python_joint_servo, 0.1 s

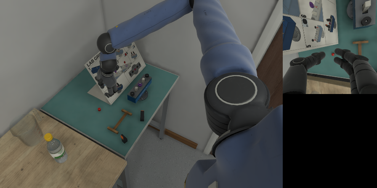R joints 73 98 -94 117 -64 -25 -30, 469 -752 168, 18 -25 -95, -69 66 -31, 26, tips 0 -25 176, 15 24 178, -15 24 178. Torso joints 914. Base. Camera 314 60 1071, -4 -65 -76, -100 5 0
arm.servo_j([1.268, 1.713, -1.645, 2.046, -1.111, -0.437, -0.524])
arm.gripper.move(0.026)
arm.move_thumb(0.000, -0.025, 0.176)
arm.move_index(0.015, 0.024, 0.178)
arm.move_middle(-0.015, 0.024, 0.178)
torso.move(0.914)
base.move(0.000, 0.000, 0.000)

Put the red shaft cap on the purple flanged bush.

arm.servo_j([1.233, 1.626, -1.668, 1.975, -1.054, -0.419, -0.477])
arm.move_index(0.015, 0.023, 0.178)
arm.move_middle(-0.015, 0.023, 0.178)
